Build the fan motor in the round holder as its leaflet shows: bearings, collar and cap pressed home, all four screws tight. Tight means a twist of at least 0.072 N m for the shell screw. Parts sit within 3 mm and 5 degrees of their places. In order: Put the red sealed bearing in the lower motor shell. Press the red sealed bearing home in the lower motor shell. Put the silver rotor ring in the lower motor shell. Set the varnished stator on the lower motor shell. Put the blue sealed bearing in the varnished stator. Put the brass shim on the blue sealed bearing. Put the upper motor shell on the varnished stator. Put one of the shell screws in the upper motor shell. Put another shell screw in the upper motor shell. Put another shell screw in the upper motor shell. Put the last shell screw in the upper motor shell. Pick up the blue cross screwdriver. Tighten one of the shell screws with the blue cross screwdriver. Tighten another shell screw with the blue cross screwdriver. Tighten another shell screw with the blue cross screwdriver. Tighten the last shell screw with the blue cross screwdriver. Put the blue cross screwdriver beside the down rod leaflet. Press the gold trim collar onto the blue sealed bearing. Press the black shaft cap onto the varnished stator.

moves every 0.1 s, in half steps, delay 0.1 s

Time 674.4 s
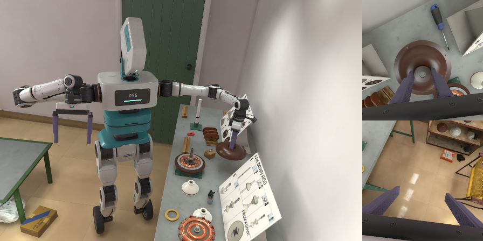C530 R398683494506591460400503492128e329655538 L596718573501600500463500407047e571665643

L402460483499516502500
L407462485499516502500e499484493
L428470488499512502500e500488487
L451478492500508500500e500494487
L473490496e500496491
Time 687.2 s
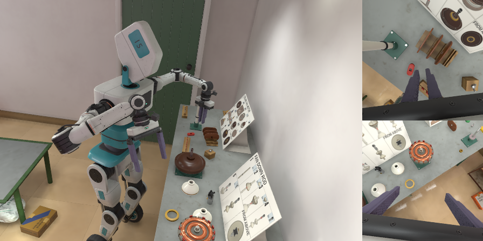C530 R488684469530591473429502430128e407655459 L560729654500600500572500430018e509668709

hold
hold
L487498518500496500500
L471496539500492500500
L455494563500490500500
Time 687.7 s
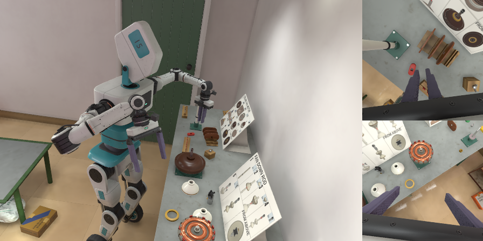C530 R488684469530591473429503430128e407655459 L558729657500600500573500432018e507667710

L445492580500486500500
L440492589500484500500
L443492593500484500500
L451494599500482500500e398502520
L460496603500482500500
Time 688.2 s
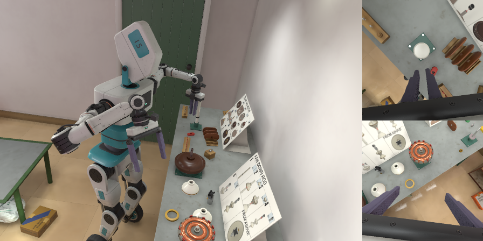C530 R488683469530591473429503430128e407655459 L543727680501600500582499443018e482665720

L470500607500482500500
L475502610501480503500
L484506610501480503500
L490510610502482501500e472502498
L494514612502482501500e483504499
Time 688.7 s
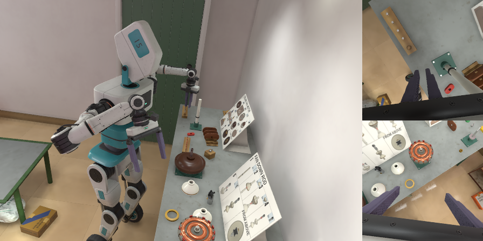C530 R488684469530591473429503430128e407655459 L537727709501600499591499458018e463665721

L496516611502482501500e496506500
L501518611502482501500
L504522610502482501500
L504526608502482501500
L505528606502482501500
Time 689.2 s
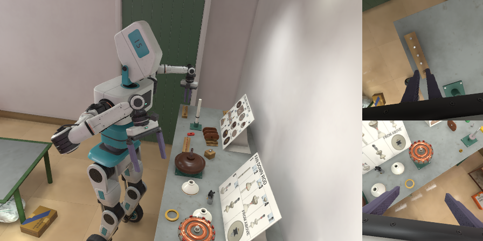C530 R488683469530591473429503430128e407655459 L536732740500600499597500475018e463666721

L508530601503482499500
L508532592503484499500
L506528571503488499500
L506522549504492500500
L504512524
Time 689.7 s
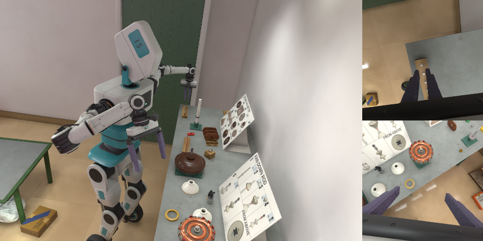C530 R488683469530591473429503430128e407655459 L537740764500600499599500489018e476667721

hold
hold
hold
L502500501
L500508500
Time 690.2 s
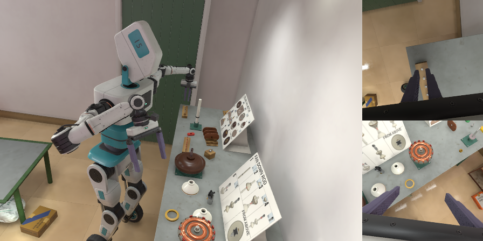C530 R488683469530591473429503430128e407655459 L538741765500600500599500489018e478668720

L500524500
L497540501
L497550501
L497548501
L500536500
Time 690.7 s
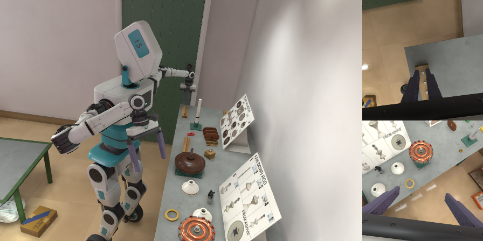C530 R488683469530591473429503430128e407655459 L537750766500600500599501489018e478669720

L500520500
L500508500
hold
hold
L500500500500500500482
hold
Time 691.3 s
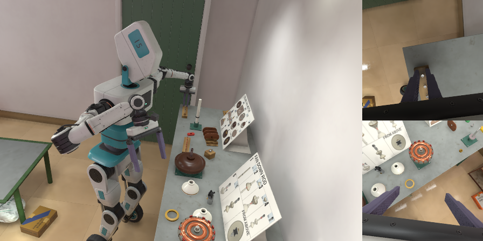C530 R488683469530591473429503430128e407655459 L537754766500600500599500489018e479671720

hold
hold
hold
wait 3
L500478500
L500454500
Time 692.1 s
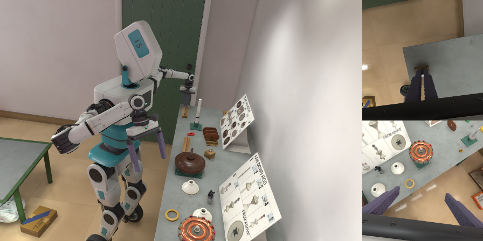C530 R488683469530591473429503430128e407655459 L537754766500600500599500489008e479671720

L499432493500508500500e485492504
L501422478498518499500
L501426450500524500500
L502440421499530502500
L502456402499530502500
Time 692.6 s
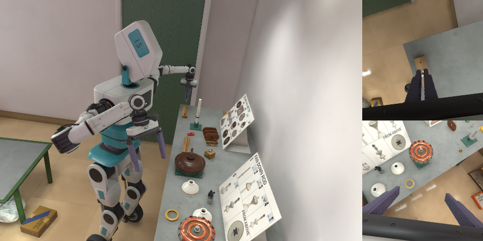C530 R488683469530591472428503430128e407655459 L537735758500600501597500476008e473667721

L503468395497526501500
L505478392497524501500
L505484390496524500500
L506488388497522501500
L506492388497522501500e500504500
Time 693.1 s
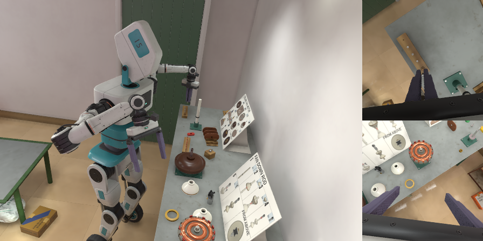C530 R488683469530591472428503430128e407655459 L538728730501600501588500453008e464665721

L506494388497522501500e511508501
L506496388497522501500e517506501
L509498387497524501500e530504501
L511500388497524501500
L512500391497522501500
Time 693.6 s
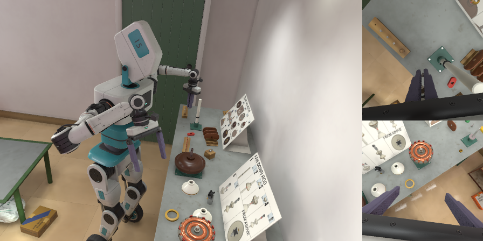C530 R488683469530591472429503430128e407655459 L540726700500600501577500436008e467666721

L512500391498522499500
L512502391498522499500
L513504391499522502500
L515504392499520502500
L515504392498522499500
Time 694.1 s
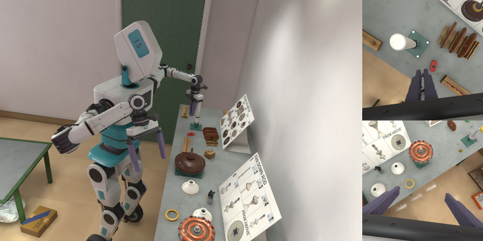C530 R488683469530591472429503430128e407655459 L544727670500600501562501421008e484665719

L515504392498522499500
L517504393498520499500
L520504392498520499500
L520506392497522501500
L519506394500522500500e590506432
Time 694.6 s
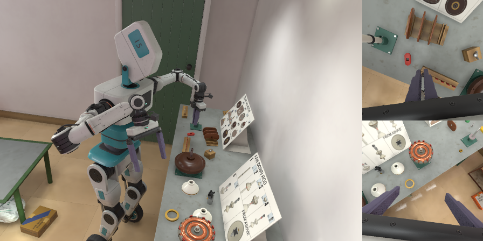C530 R488683469530591472429503430128e407655459 L548728640500600500545500411008e510668708

L521506395500520500500e584500425
L522506393498520499500e573502419
L520508392498522499500
L519508394498522499500
L521510395498522499500
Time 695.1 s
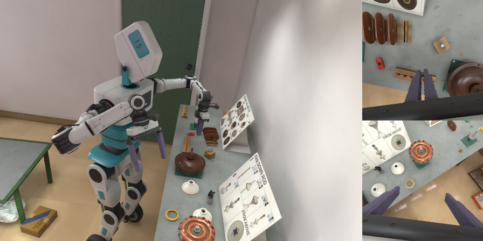C530 R488683469530591472429503430128e407656459 L553730611499600501526501403008e533669686

L521512395498522499500
L521512395498522499500
L521514395499522497500
L521518395499522497500
L521522399498520499500e510502408
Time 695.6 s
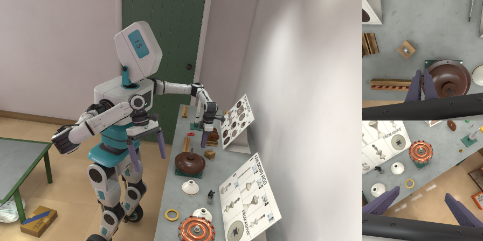C530 R488683469530591472428502430128e407655459 L558733582499600501505501400008e544671658

L520522410496518498500
L517516431497514496500
L511512454499510497500
L507506477
hold
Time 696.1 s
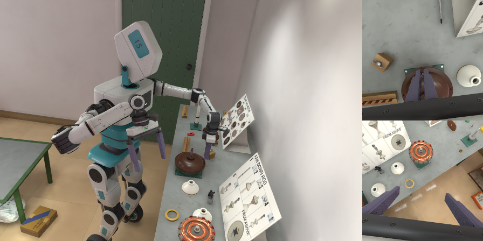C530 R488683469530591472429503430128e407655459 L562738563500600500492500400008e545673636

hold
hold
L502512501
L502526501
L502528501
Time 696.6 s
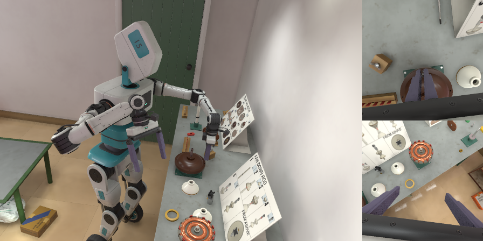C530 R488683469530591473429503430128e407655459 L563740563500600500492500400008e545673636

L500524500
L498520499
L500518500
L500516500
L500516500
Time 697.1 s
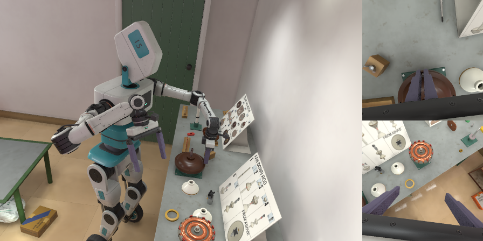C530 R488683469530591473429503430128e407655459 L563746563500600500492500400008e544676635

hold
hold
hold
L500500500
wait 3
L501500498500500500514
L501500498500500500510
hold
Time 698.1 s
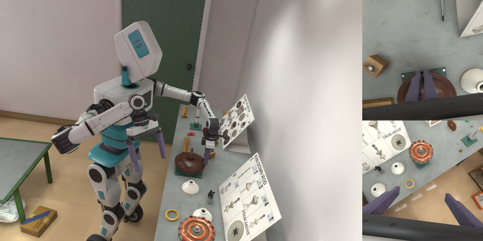C530 R488683469530591473429503430128e407655459 L562747563500600500492500400008e544677636

hold
hold
hold
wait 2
L499482506500496500500
L497462516500492500500
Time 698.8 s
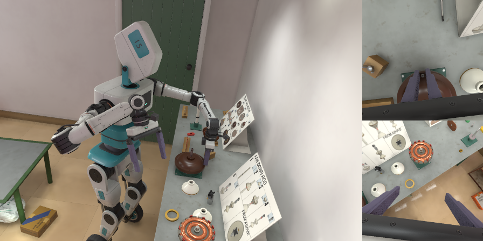C530 R488683469530591473429503430128e407655459 L563747562500600500492500400018e544677635

L492452545500484500500
L488454576500478500500
L484462596500478500500
L482472604499482502500
L481478606501484503500e481486602
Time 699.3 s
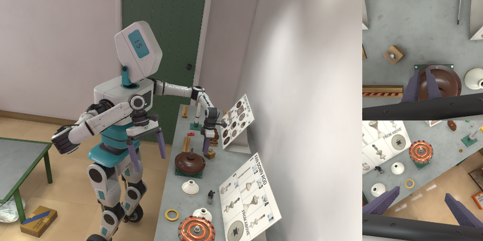C530 R488683469530591473429503430128e407656459 L560736577501600500507499400018e545673651

L479482610502484501500
L479484610502482501500
L479488610501484503500
L479490610501484503500
L479490610501484503500
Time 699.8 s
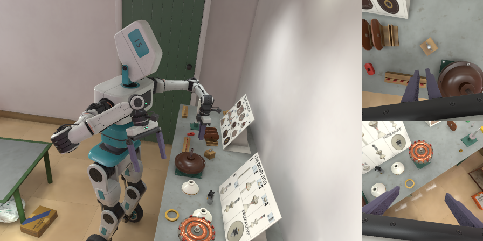C530 R488684469530591473429503430128e407655459 L555730607501600499522499403018e536671680

L479490610502484501500
L480490608502484501500
L480492608500484500500
L482492609500486500500
L481492611502486501500e408494560
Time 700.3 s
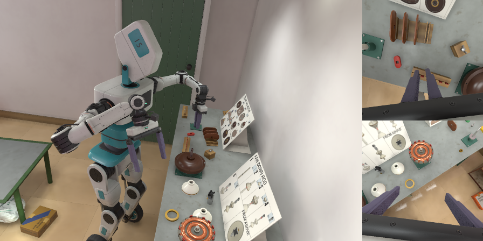C530 R488683469530591473429503430128e407655459 L550728636501600499537498407018e516668704

L482494609501484503500e407494551
L482494609501484503500e407494543
L482494609502484501500e406496535
L482498609500486500500
L484498610500486500500
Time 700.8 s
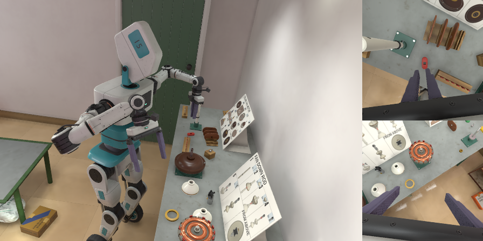C530 R488683469530591473429503430128e407655459 L545726666501600499550498413018e489666718

L484502610502484501500
L485504608503484499500e433498506
L487508609502484501500e446502503
L487510609502484501500e451502501
L488516609502484501500e465498499
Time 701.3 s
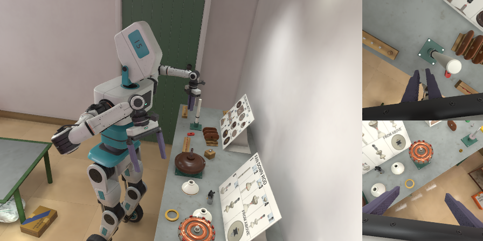C530 R488683469530591473429503430128e407655459 L541727696501600498562498421018e469665721

L488518609502484501500e474498499
L489522608502484501500e485502499
L492526607503484499500
L492530607502484501500
L493532605502486501500
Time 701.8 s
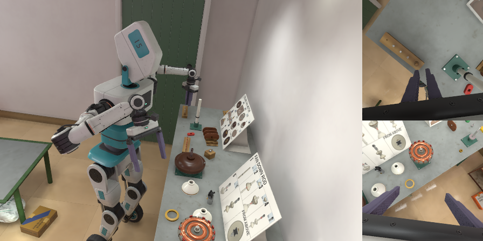C530 R488683469530591473429503430128e407655459 L538732726501600498573498432018e463665721

L494532601504486502500
L496530593504486500500
L497524572503490499500
L499516548503492499500
L502506523
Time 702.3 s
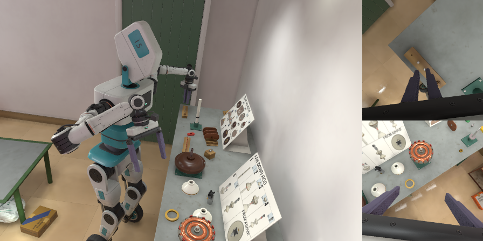C530 R488683469530591473429503430128e407655459 L536740751500600499581499441018e468666721

L502502505
L502500501
hold
L500502500
L500516500
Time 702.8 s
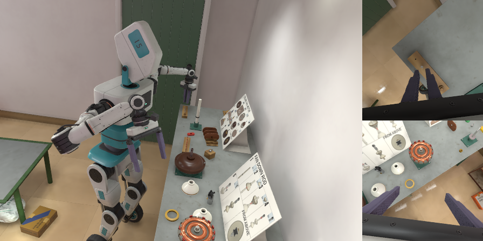C530 R488683469530591473429503430128e407655459 L536741755500600500582500443018e469666721

L498532499
L498546499
L498550499e507518499
L499542502
L499528502500500500500
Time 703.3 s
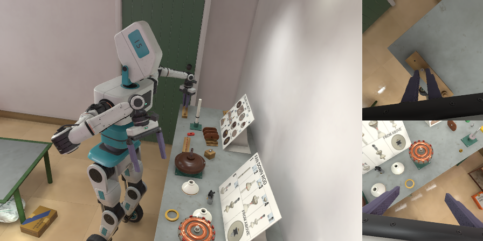C530 R488684469530591473429503430128e407655459 L536752755500600500582500443018e470669721

L498514499
hold
hold
L500500500500500500482
hold
hold
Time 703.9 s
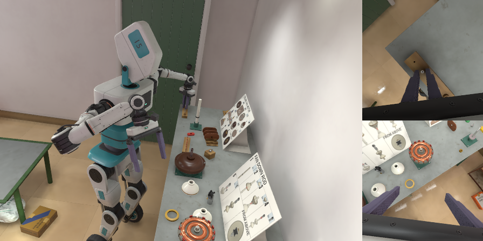C530 R488683469530591473429503430128e407655459 L536754755500600500582500443018e471670721

hold
hold
hold
L502478501
L501454498500504500500
L499434493500518500500
